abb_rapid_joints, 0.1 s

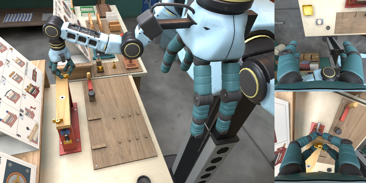R joints 32 2 10 76 -4 -107 150, 534 -303 1012, 0 0 -100, -94 -33 0, 10, tips 18 -14 129, 19 12 128, -19 14 130, -19 -15 130. L joints 169 72 -120 124 -44 116 -34, 272 282 1418, 0 0 -100, 0 -100 0, 112, tips 19 66 131, 19 -66 131, -19 -66 131, -19 66 131. Torso joints 899. Base. Camera 418 487 1636, -21 -69 -69, -97 22 7
T_ROB_R: MoveAbsJ [31.9,1.6,10.3,75.8,-4.4,-107.3,149.6], vmax, fine, tool0;
T_ROB_R: g_MoveTo 10.3;
T_ROB_R: Set_thumb [18.4,-14.4,129.0];
T_ROB_R: Set_index [18.6,12.1,127.6];
T_ROB_R: Set_middle [-18.6,14.0,130.3];
T_ROB_R: Set_ring [-18.6,-15.2,130.3];
T_ROB_L: MoveAbsJ [168.9,72.3,-119.5,123.7,-44.2,115.7,-33.9], vmax, fine, tool0;
T_ROB_L: g_MoveTo 111.7;
T_ROB_L: Set_thumb [18.6,66.1,131.0];
T_ROB_L: Set_index [18.6,-66.1,131.0];
T_ROB_L: Set_middle [-18.6,-66.1,131.0];
T_ROB_L: Set_ring [-18.6,66.1,131.0];
Set_torso [898.8];
Set_base [0.0,0.0,0.0];

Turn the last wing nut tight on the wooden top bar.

T_ROB_R: MoveAbsJ [31.9,1.5,10.5,75.9,-4.6,-107.4,150.3], vmax, fine, tool0;
T_ROB_R: g_MoveTo 0.0;
T_ROB_R: Set_thumb [18.4,15.5,108.6];
T_ROB_R: Set_index [18.6,-28.2,94.0];
T_ROB_R: Set_middle [-18.6,-30.6,91.8];
T_ROB_R: Set_ring [-18.6,31.4,91.3];
T_ROB_L: MoveAbsJ [169.0,72.4,-119.5,123.7,-44.1,115.7,-33.8], vmax, fine, tool0;
